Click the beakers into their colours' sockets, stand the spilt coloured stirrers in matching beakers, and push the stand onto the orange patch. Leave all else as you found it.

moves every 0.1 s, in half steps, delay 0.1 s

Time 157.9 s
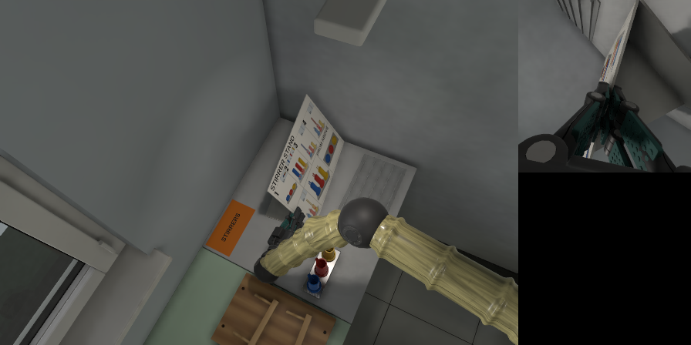C562 R490841381546521586419550531003e530729331

R503498508
hold
hold
hold
R501500498502500501540
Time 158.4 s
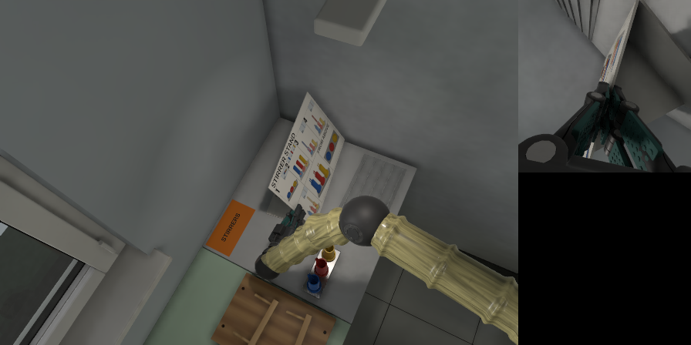C562 R490841382546521587419550530003e531729332

R501500498502500501540
R500500500500500500540
R500498500500500500521
hold
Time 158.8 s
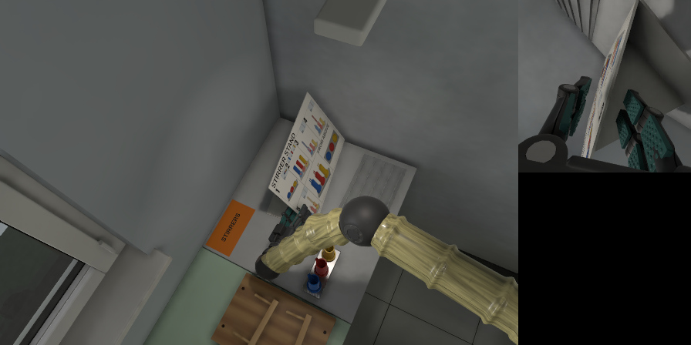C562 R490841382546521587419550531046e531729332

hold
R497498494
R491496482
R483490464
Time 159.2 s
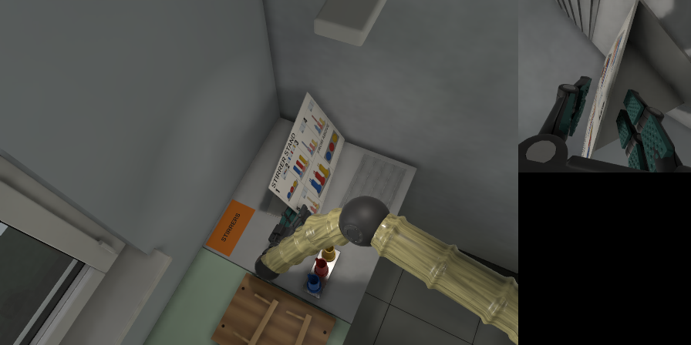C562 R490841381545521587419550531047e531729332

R475484444499498502500
R486472436496488507500
R515458442490476515500
R537446451484468521500
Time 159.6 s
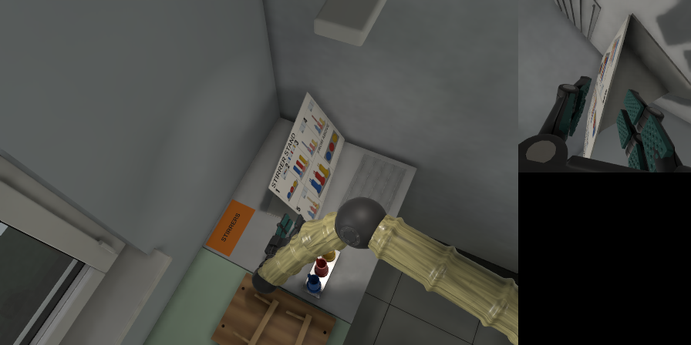C562 R486836370539524589415547524047e529724330

R554444454477462522500
R563446454472458519500
R571450451468454517500
R581458445463450515500
